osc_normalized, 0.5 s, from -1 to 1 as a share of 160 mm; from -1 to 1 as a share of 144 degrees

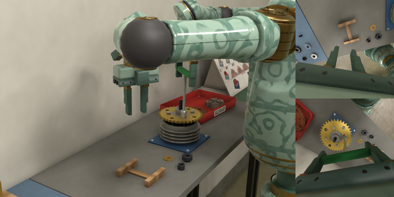R 358 34 1076, 1 -1 -100, -77 64 -1, 104. L 359 305 1053, 0 0 -100, -50 -86 0, 32. Base. Camera -196 1081 1402, 53 -79 -32, -83 -56 0

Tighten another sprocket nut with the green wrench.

[-0.002, 0.002, 0.000, 0.001, 0.000, -0.145, -0.70, 0.000, 0.000, 0.000, 0.000, 0.000, 0.000, 0.42, 0.000, 0.000, 0.000]
